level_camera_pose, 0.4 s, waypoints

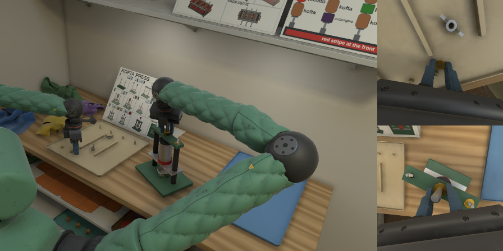R -19 607 1046, 9 94 33, 97 0 -25, 27. L -421 827 1170, 0 100 0, 40 0 -92, 20. Base. Camera 843, 5 48 87, 99 -11 0
R495652511509594533597500475027 L395707543500600500540500408020 B500500500

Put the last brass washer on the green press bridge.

R495653511509594533597500475019 L395707543500600500540500408019
